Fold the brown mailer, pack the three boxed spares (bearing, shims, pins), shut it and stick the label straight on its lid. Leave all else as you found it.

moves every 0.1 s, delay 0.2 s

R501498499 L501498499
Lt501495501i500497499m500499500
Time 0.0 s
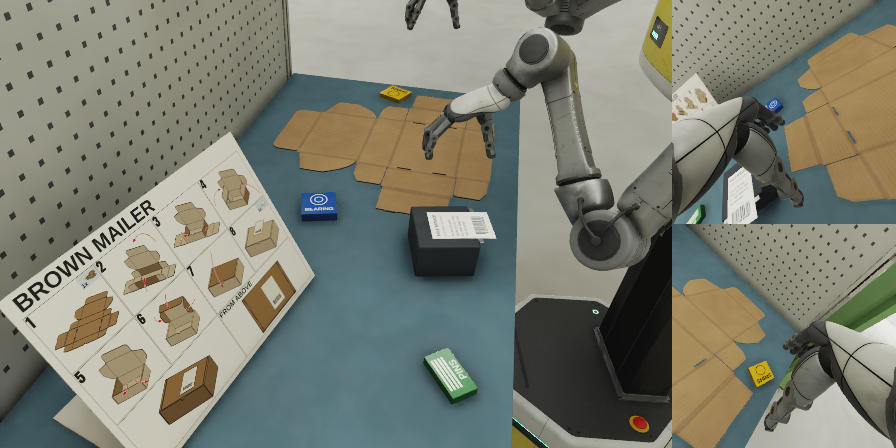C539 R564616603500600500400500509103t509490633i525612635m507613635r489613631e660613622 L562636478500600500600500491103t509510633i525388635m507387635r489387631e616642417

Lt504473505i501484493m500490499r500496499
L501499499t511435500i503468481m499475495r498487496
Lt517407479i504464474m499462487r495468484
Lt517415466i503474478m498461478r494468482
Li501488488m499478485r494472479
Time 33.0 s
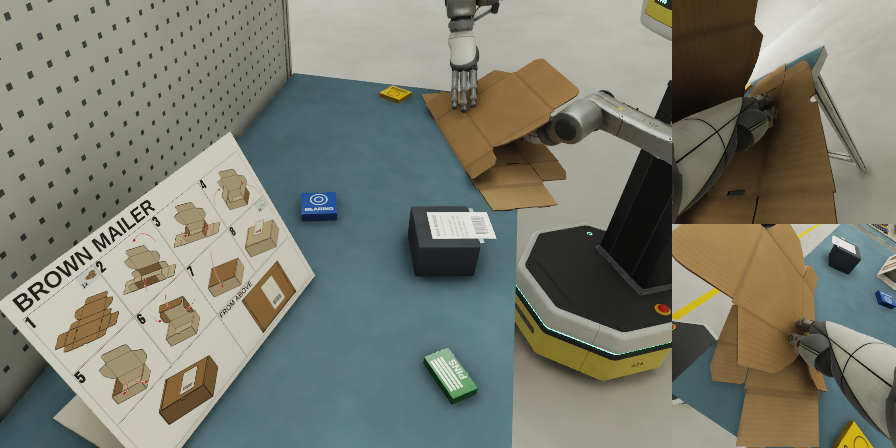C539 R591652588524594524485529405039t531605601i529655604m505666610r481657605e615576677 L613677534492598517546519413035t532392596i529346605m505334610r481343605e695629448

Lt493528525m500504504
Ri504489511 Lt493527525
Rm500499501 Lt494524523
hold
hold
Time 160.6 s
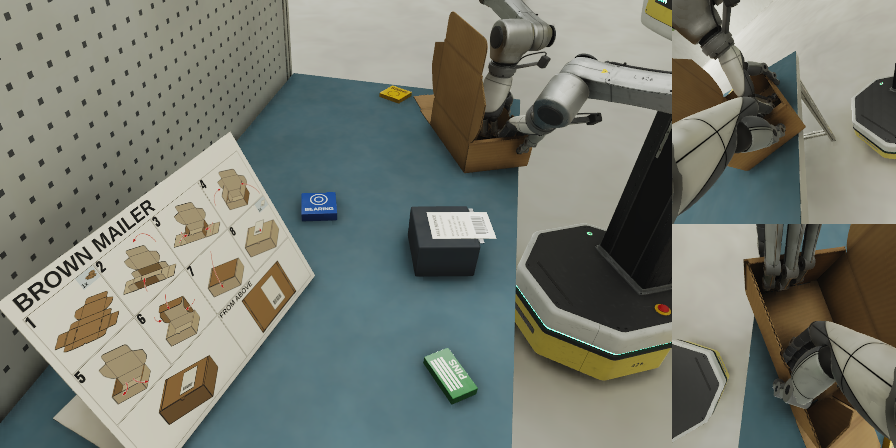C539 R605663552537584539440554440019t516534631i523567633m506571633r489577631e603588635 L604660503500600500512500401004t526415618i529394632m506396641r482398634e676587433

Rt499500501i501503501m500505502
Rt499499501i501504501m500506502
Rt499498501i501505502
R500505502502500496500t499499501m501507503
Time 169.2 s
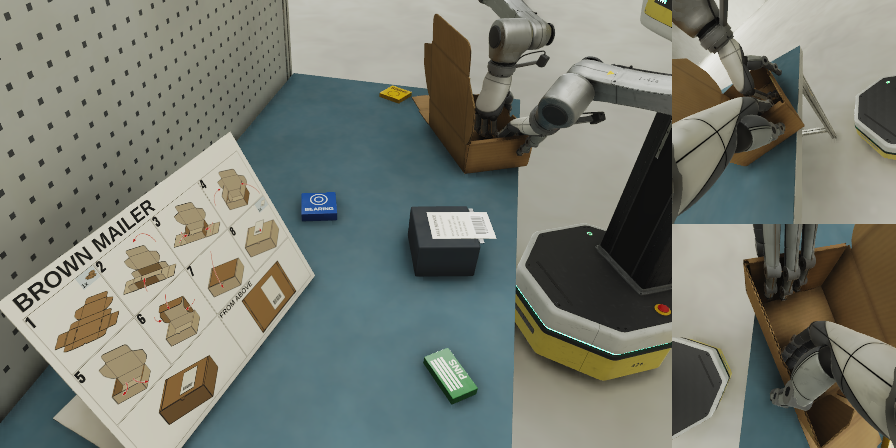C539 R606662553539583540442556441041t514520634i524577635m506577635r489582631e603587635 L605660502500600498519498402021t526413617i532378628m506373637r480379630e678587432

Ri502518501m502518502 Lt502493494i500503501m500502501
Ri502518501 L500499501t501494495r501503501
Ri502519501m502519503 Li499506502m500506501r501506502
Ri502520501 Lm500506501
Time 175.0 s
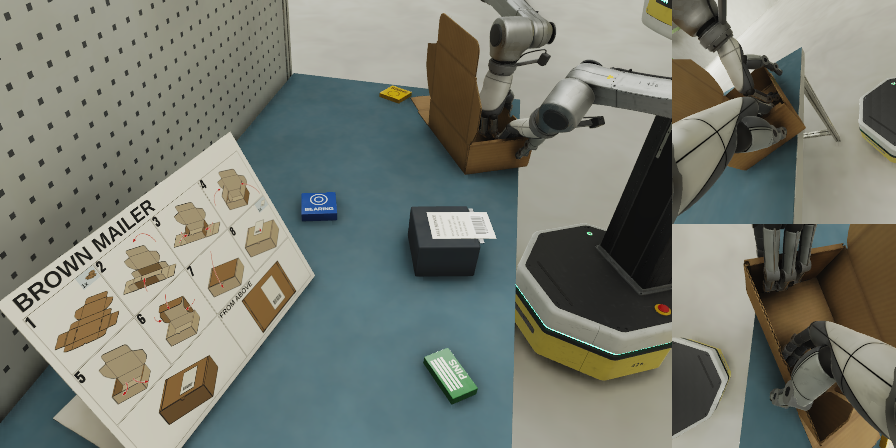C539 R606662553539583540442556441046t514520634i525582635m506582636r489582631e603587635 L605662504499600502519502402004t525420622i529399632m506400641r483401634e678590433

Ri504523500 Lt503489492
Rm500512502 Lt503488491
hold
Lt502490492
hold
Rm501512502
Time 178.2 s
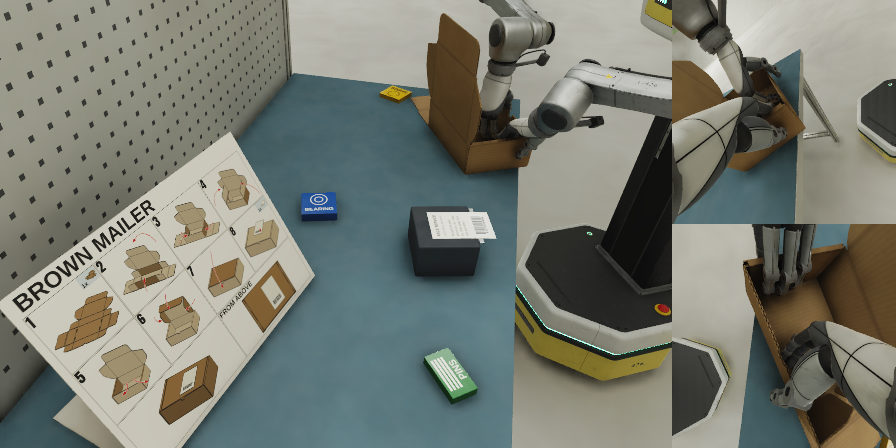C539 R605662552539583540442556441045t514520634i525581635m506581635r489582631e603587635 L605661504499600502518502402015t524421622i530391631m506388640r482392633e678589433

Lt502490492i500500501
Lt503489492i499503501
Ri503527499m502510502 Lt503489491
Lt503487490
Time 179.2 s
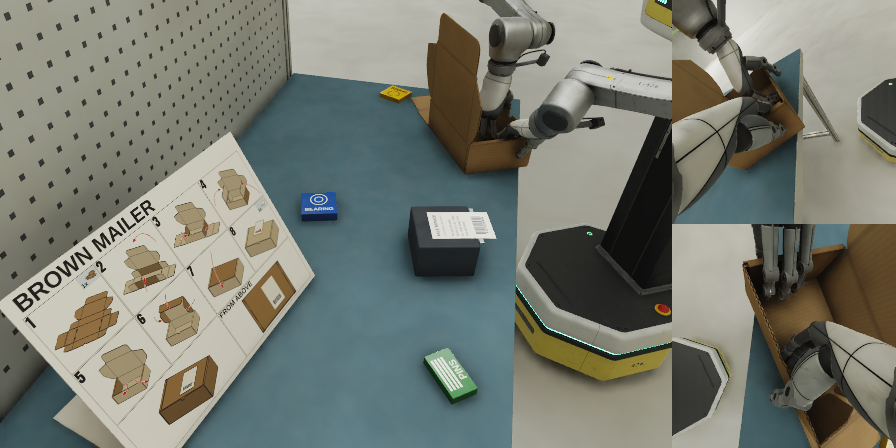C539 R605662552539583540442556441046t513519634i525582635m507582636r489583631e603587635 L605662503499600502518502402019t525417620i531385630m506378638r481385631e678589432

R500487502m500509500r500502500 Lt504485486
R500482501t499496500i502522496m499505499r500504500 Lt504484486i500503501
R501471502499500501500i501512497m499496499r500504500 Lt504484484
R503457504495498505500i500501500m499493499r500503500 Lt504483483
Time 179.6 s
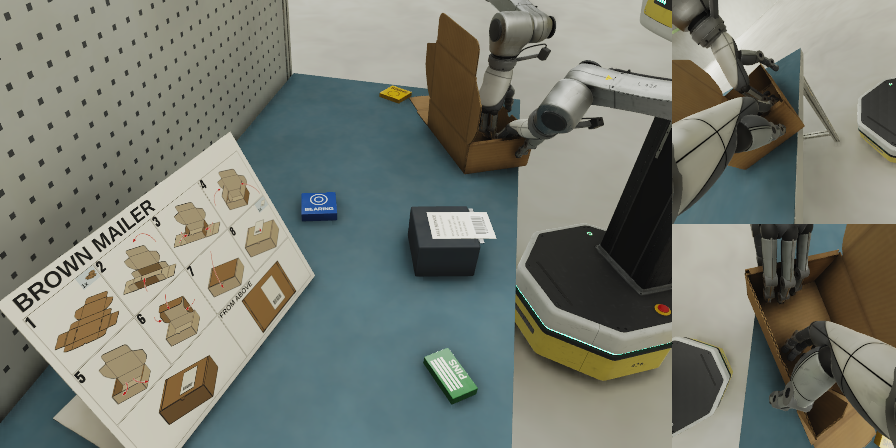C539 R605658552540582541442557441069t513516634i527608634m508596637r489586631e602585636 L604662504499600502518502402019t525416619i531383629m506378638r481385631e678589432

R503448506492497508500t500497500i498493502m499498499r500502500 Lt504487485i499505502
R502448509491496508500i498485503m499497500 Lr500501501
R497456516490495508500t500497500i498482502m500501500r500503500 Li499506502
R488470527489492508500t500501500i499496502m500499500 Lt503488487i499507502
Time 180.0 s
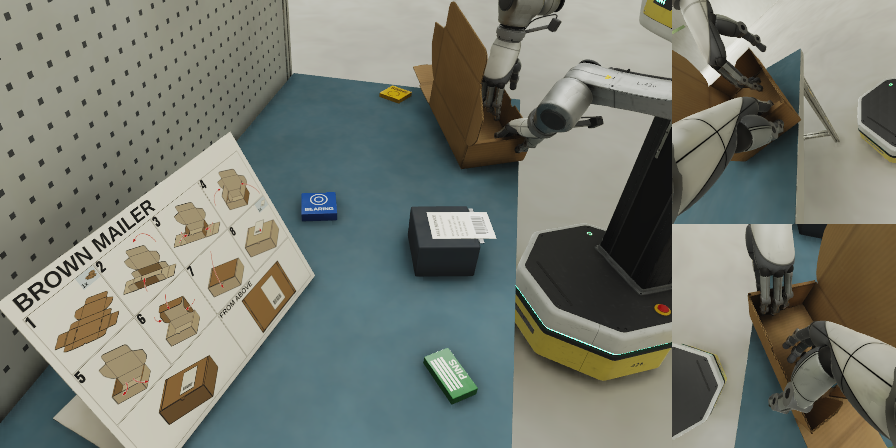C539 R606641554532588535440547436072t512513634i526609634m507592635r489590631e601577641 L605661504499600502518502402012t527409613i531383629m506378638r481385631e678589432

R481483538488490508500t500497500i500493501m500502500r500503500e518493558 Lr500502501
R477493546487489508500i500496500r500502500 Lt503489488
R475497550487488508500t499495500i500496499m500504500r500503500 Li500507503
R474499552487487508500 Lt503489489
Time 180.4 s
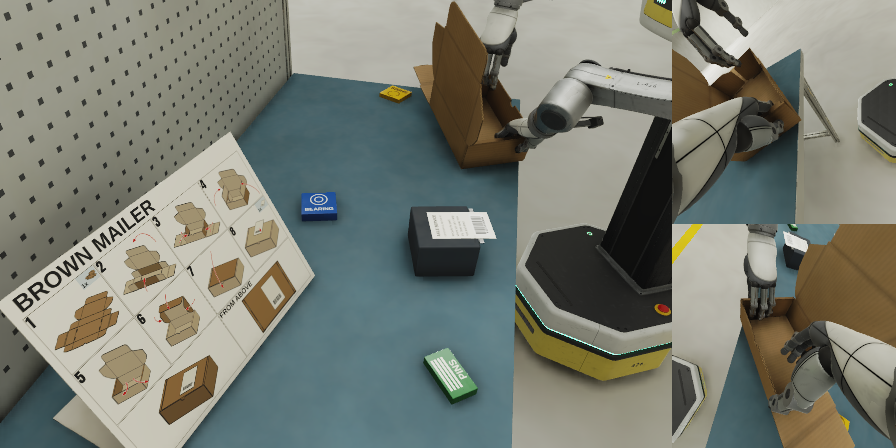C539 R599631564518596523444529422067t512511634i525597636m506592636r489593631e605571659 L604661504499600502518502402012t527409613i531384629m506378638r481385632e678589432

R475500551488487508500t499496500i500503500m500503500r500503500 Li500508503
R477503551489487507500 Lt503489489
R480507551492487505500i500502500m500502500r500503500 Lt503490490i499508502
R485513552496486503500 Lt502491491r500501500
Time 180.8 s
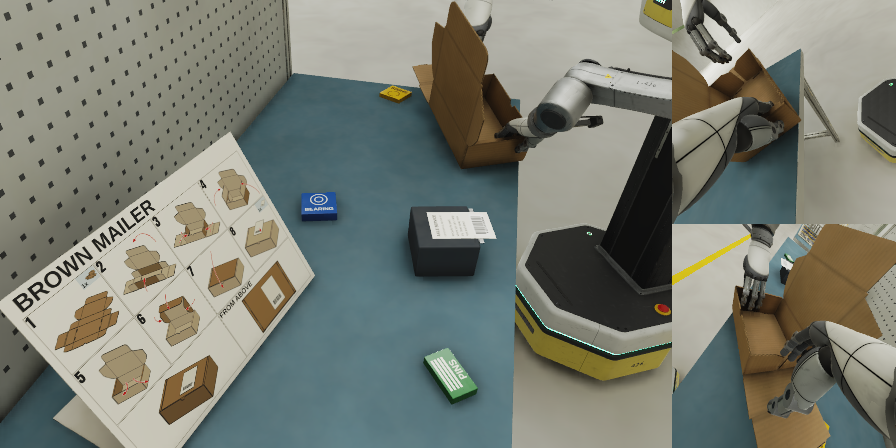C539 R588631584504600507458508410073t511506634i525596635m506596636r489596631e619569685 L605661504499600502518502402012t527410614i531384630m506378638r480385632e678589432

R489518552499486501500t500498500i500502500m500502500r500502500 Lt502491492i499508502
R492521552501486500500m500502500 Lt502491492
R493521552502486499500t500497500i500502500m500502500r500502500
R493521552503485500500m500502500 Lt502492492r501501500
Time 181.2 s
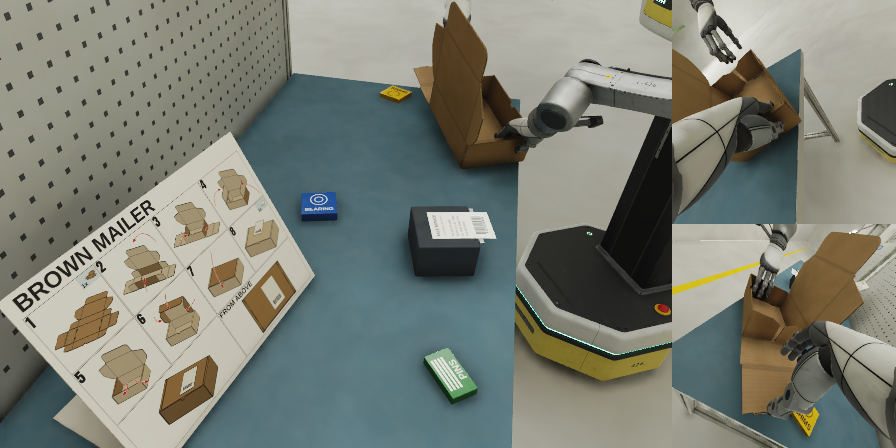C539 R581637605500600501476501403077t511504634i525598636m506598636r489598631e632563699 L605661504499600502518502402012t527410615i531385630m506378638r480386632e678589432

R493521552503485500500t500498500i500502500m500502500r500502500e504503503
R493521552503485499500r500502500
R493521552503485499500t500498500i500502500m500502500r500502500 Lt502493493i500507502
R493521552503485499500 Li500507502
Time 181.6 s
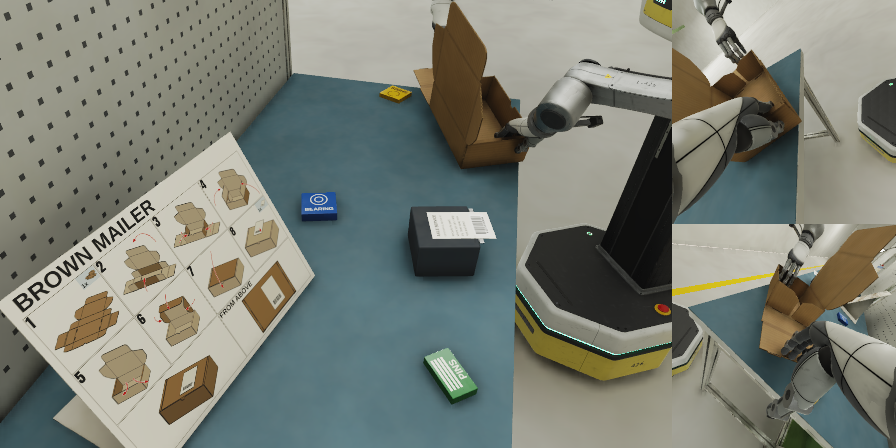C539 R578646627499600504496504400082t511502634i525600636m506600636r489600631e637561703 L604661504499600502518502402012t527410615i531386630m506378638r481386632e678589432

R495518543502487500500
R498509523 Lt502493493
Lr499500499
Lr499500500
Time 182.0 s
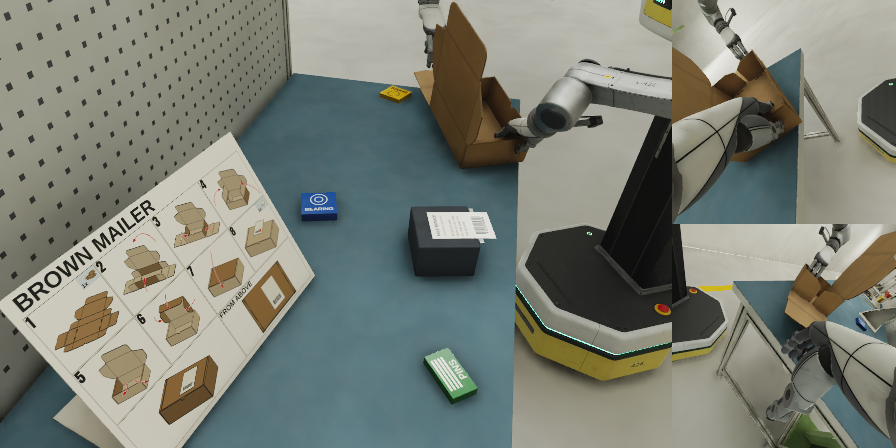C539 R574655646499600505515505401085t510500634i525601636m506602636r488602631e638565704 L604661504499600502518502402012t527411615i531386630m506378638r481386632e678589432

Lt502493494i500506502
Lr500499500
hold
R502499501 Lt502493494
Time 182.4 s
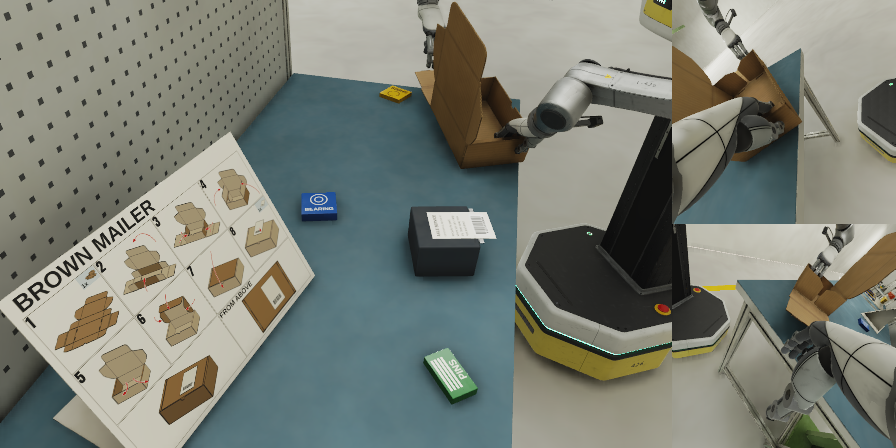C539 R574655646499600506515506401085t510500634i525601636m506602636r488602631e638566704 L604661504499600502518502402012t527411615i531386631m506378638r480386632e678589432

Lt502494494i500505501
hold
hold
Li499505501
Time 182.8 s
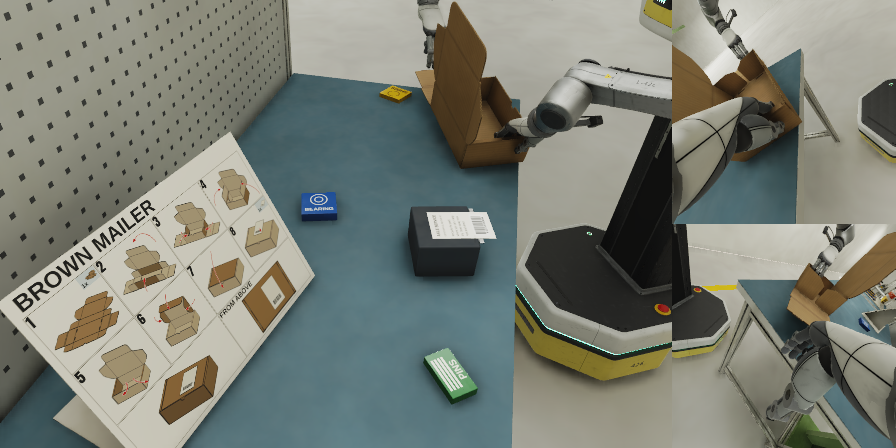C539 R575655646499600506515506401085t510500634i525601636m506602636r488602631e638565704 L604661504499600502518502402012t527411615i531386631m506378638r480385631e678589432

Rt501506501i501507498m500503500r500501500
Rt505531502i504526492m500519499r499509499 Lt501494495i499504501
Rt511562495i508540481m500544491r496524495
Rt513572485i510543472m500551482r490545481
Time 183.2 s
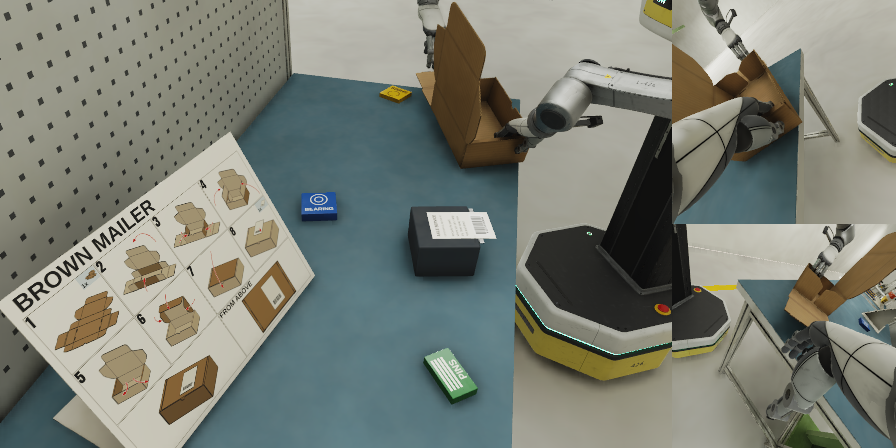C539 R574655646499600506515506401085t511503635i525605635m506604636r488603631e638565704 L604661504499600502518502402012t527411615i531386630m506378638r480385631e678589432

Rt511559480m500542476r489541478 Lt501495495
Rt507532485i505517482m500524480r491531476
Rt503512493m500513486r496515485 Li500503501
Rt501505496i501504495 Lt501495496
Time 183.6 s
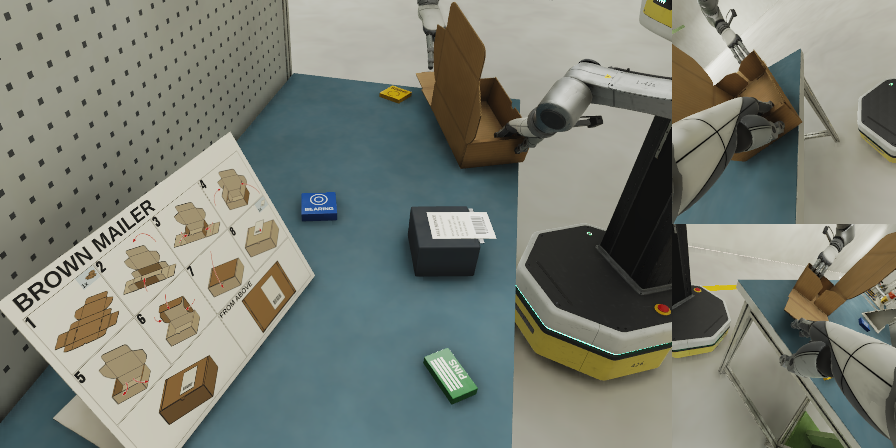C539 R574655646499600506515506401060t524580622i536653607m507661616r478650612e638565704 L604661504499600502518502402012t527411615i531386630m506378638r480385631e678589432

Ri500498502m500498502r500499502
R505505507501501500500i500499501m500499502r500499500
R510514515501503500500t500502499i499498503m500497504r500498502
R511522512500504500500t501503497i499495506m500494506r500496504 Lt501496496
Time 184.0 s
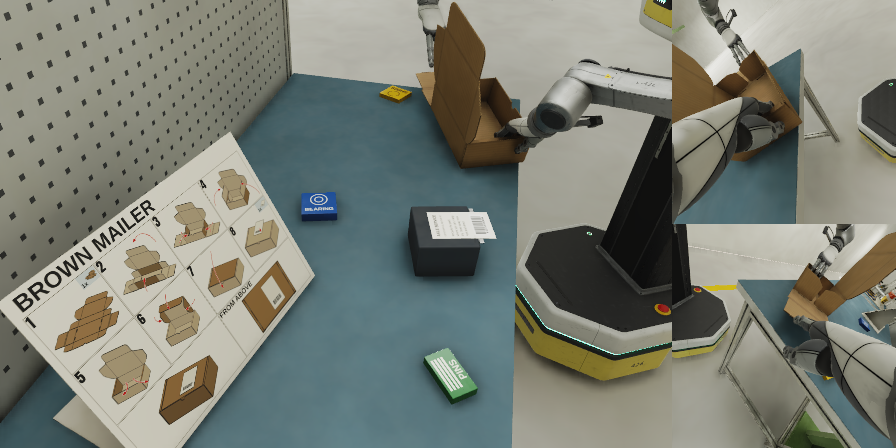C539 R575655646499600506515506401057t526588616i537656602m507667608r476658603e638565704 L604661504499600502518502402013t527411616i531386630m506378638r480385631e678589432

R509526502t501505495i499493508m500492508r501492509e497514497
R508523487t501503497m500494507r501492509e493514494 Li500503502
R508516476t499497503i500501500m500502498r500500501e490513492
R509508467
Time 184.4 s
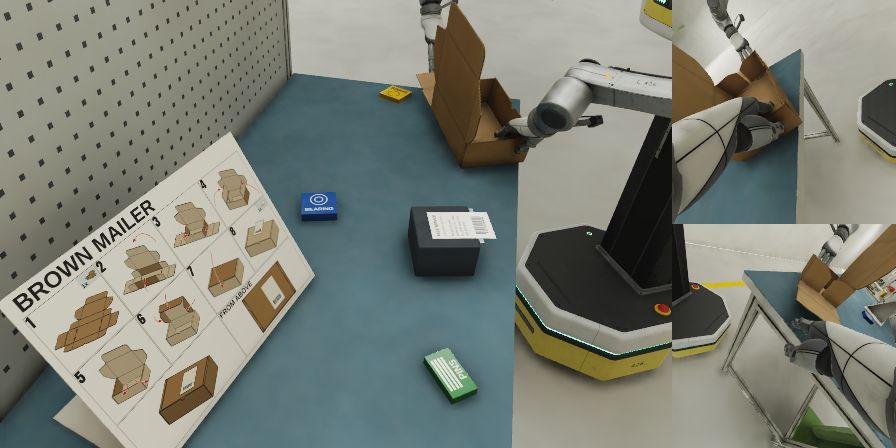C539 R578665650500600506511506401047t527592612i536651609m507661615r476652609e640568705 L605661504499600502518502402013t526412616i531386630m506378638r480385631e678589432

R508502465 Lt501495496i500503501
R506500475m500504495
R503498488
hold
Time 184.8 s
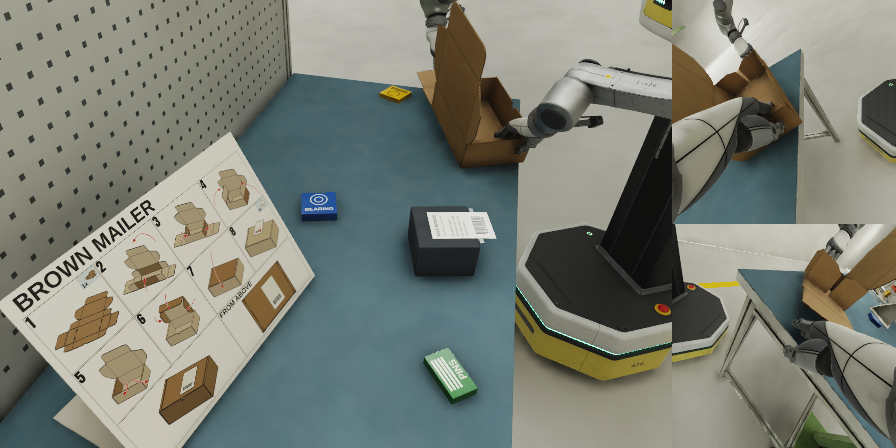C539 R581669637499600507511507401051t526589616i536652607m507660617r476654608e637571703 L604661504499600502518502402014t526412616i531385631m506378638r481385631e678589432

R501498500
Lt501496496i500503500
Li501496498m500492498r499494498
Li501489496m500488496r499489497
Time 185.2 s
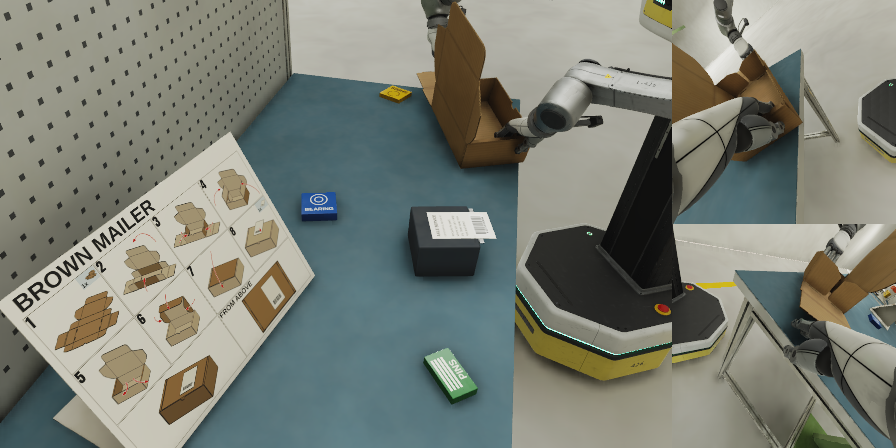C539 R581669636499600507511507401052t526588616i536652607m507661616r476654608e636572702 L604661504499600502518502402013t526412616i531385631m506378638r481385631e678589432

Lt501496497i501488496r499489497
Li501491497r499493497
Li501496498r499497498
Lt500498498
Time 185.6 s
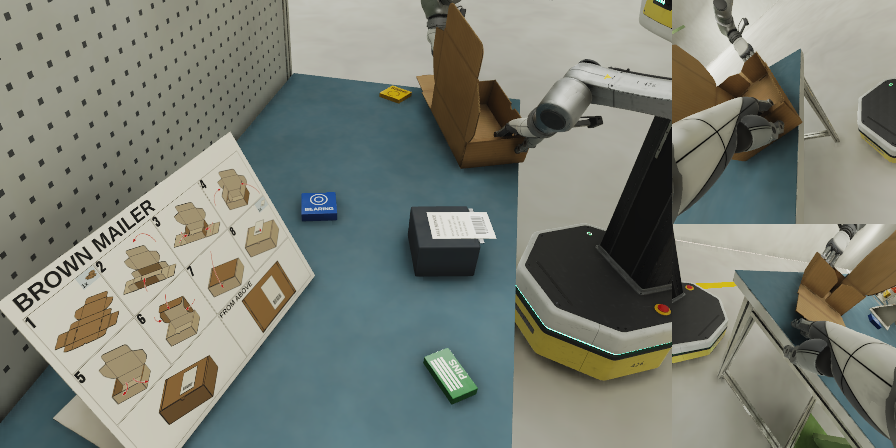C539 R581669636499600507511507401052t526588616i536652608m507661616r476654608e636572702 L604661504499600502518502402024t527410615i532373626m506367634r479373628e678590432

Lt500499499i500501500r500501501
Li500502501r501502501
Li500503501r501503501
Lt500499500i500503502
Lt500499500
L502498499t500501500i500502501
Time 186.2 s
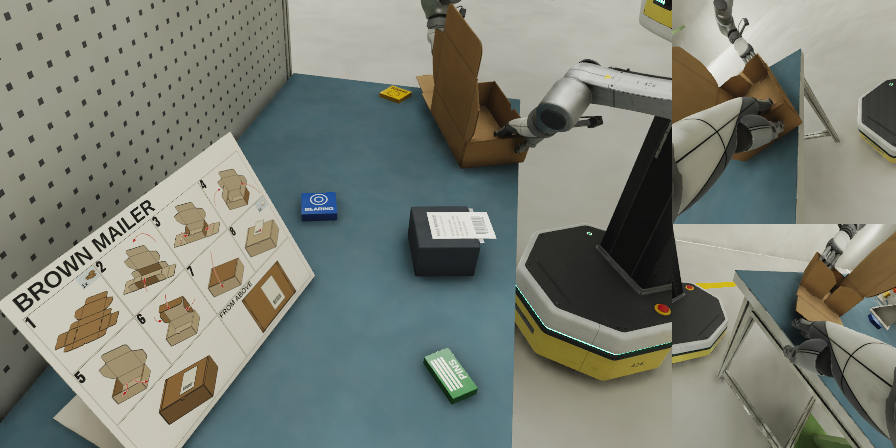C539 R581669636499600507511507401052t526588616i536652608m507661616r476654608e636572702 L604661504499600502518502402024t527410615i533372625m506367634r479373628e678590432

L503498498t500502501
Li499502501
Lt500500499
L501499500t500499499
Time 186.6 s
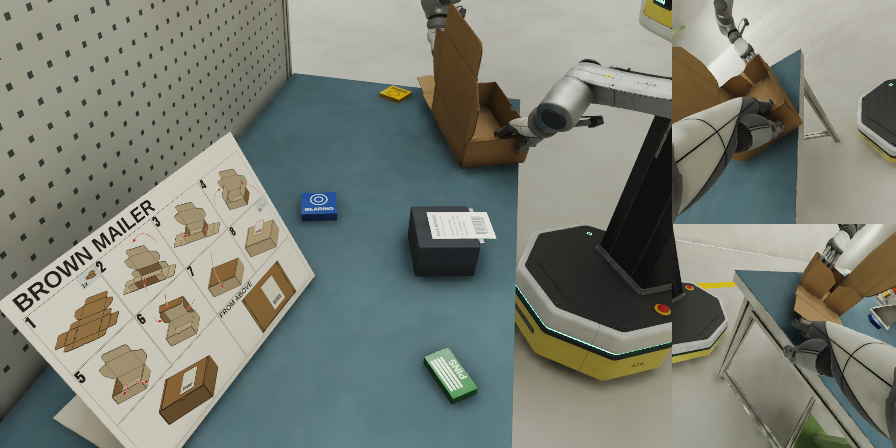C539 R581669636499600507511507401052t526588616i536652608m507661616r476654608e636572702 L605661504499600502518502402024t526411616i533374626m506367634r480375628e679589432

hold
L501501499t500499500i501497498m500495498r499495498
L502508496i501496498
L503514494i501496498
